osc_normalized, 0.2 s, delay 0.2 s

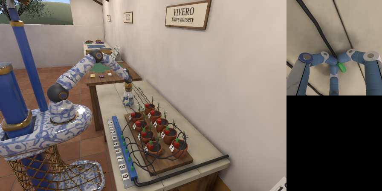R 564 153 -3, -1 -1 -100, -46 89 -1, 2, tips 0 -1 130, 12 9 130, -10 5 129. Base. Camera 143 -928 680, 41 79 -45, 89 -45 3

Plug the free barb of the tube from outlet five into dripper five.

[0.001, 0.000, 0.023, 0.000, 0.000, 0.000, 1.00, 0.000, 0.000, 0.000, 0.000, 0.000, 0.000, 0.000, 0.000, 0.000, 0.000, 0.000, 0.000]
